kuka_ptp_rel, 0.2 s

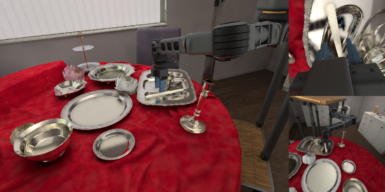R joints 18 97 102 113 89 76 95, 487 -457 94, 1 -2 -100, -71 -70 1, 45. Torso joints 235. Camera 1264 -168 535, -77 -38 -51, -42 91 -5

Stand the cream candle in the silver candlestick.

PTP_REL {A1 0.07, A2 -0.43, A3 0.25, A4 -0.45, A5 -0.12, A6 -0.09, A7 0.47}
